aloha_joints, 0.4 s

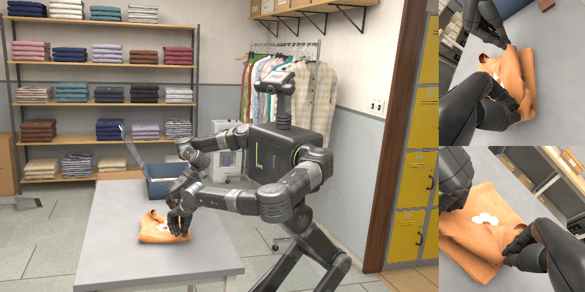R joints 65 53 -75 135 35 -94 84, 400 -182 65, 0 0 -100, 99 -15 0, 0, tips 13 41 126, 22 51 126, 2 51 127, -13 47 122, -28 49 109. L joints 85 26 -97 95 95 -45 -22, 438 -31 35, 0 0 -100, -7 100 0, 0, tips 14 -37 125, 19 -52 126, 4 -52 125, -12 -47 122, -27 -49 109. Torso joints 272. Base. Camera 982 1107 713, -50 -83 -26, -86 51 4
[1.490, 0.451, -1.698, 1.659, 1.661, -0.785, -0.383, 0.00, 0.014, -0.037, 0.125, 0.019, -0.052, 0.126, 0.004, -0.052, 0.125, -0.012, -0.047, 0.122, -0.027, -0.049, 0.109, 1.131, 0.921, -1.305, 2.356, 0.616, -1.632, 1.471, 0.00, 0.013, 0.041, 0.126, 0.022, 0.051, 0.126, 0.002, 0.051, 0.127, -0.013, 0.047, 0.122, -0.028, 0.049, 0.109, 0.272, 0.000, 0.000, 0.000]

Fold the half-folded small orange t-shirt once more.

[1.490, 0.451, -1.698, 1.658, 1.661, -0.785, -0.384, 0.00, 0.018, -0.070, 0.110, 0.020, -0.033, 0.118, 0.005, -0.043, 0.121, -0.012, -0.047, 0.122, -0.027, -0.049, 0.109, 1.085, 0.929, -1.321, 2.410, 0.563, -1.704, 1.565, 0.00, 0.019, 0.076, 0.110, 0.019, 0.031, 0.117, 0.005, 0.040, 0.121, -0.013, 0.047, 0.122, -0.027, 0.049, 0.109, 0.272, 0.000, 0.000, 0.000]
